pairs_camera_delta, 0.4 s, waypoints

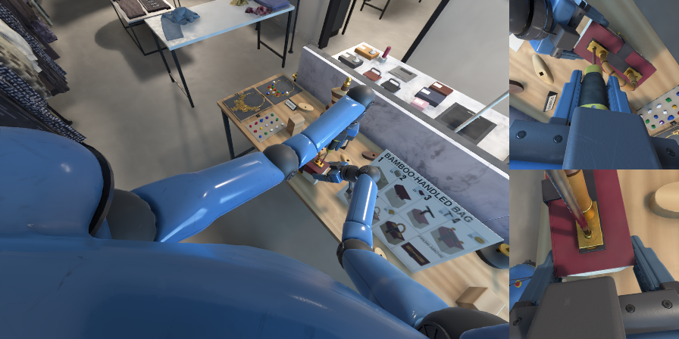R 319 4 894, -49 -7 87, 72 -60 35, 83. L 309 -97 741, 0 50 86, -94 -31 18, 31. Base. Head 18 60. Camera 1719, 0 -50 -87

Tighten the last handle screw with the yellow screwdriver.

R: position x=+0 y=+0 z=+1 rotation rx=-0.1 ry=+0.0 rz=+0.0 grip=-5 | L: position x=+0 y=-3 z=-5 rotation rx=+0.0 ry=-18.0 rz=-31.2 grip=-30 | base forward=+0 left=+0 turn_left=+0.0 | head pan=-0.1 tilt=+0.0
